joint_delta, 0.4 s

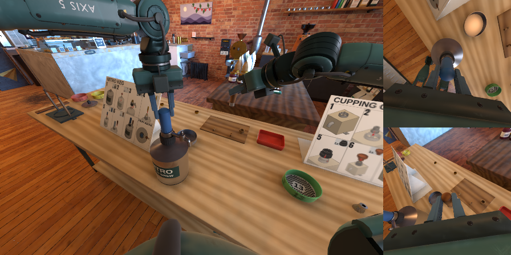R joints 136 65 -117 122 -102 50 45, 510 -218 311, 76 28 -58, 34 -94 0, 22. L joints 131 13 -112 83 -49 85 72, 446 23 281, 0 -1 -100, 20 -98 0, 33. Torso joints 380. Base. Head -8 37. Camera 115 -12 472, 79 -11 -60, -14 -99 0

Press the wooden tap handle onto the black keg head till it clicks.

R500499500500500500500487 L440522583505427547029491 B500500500
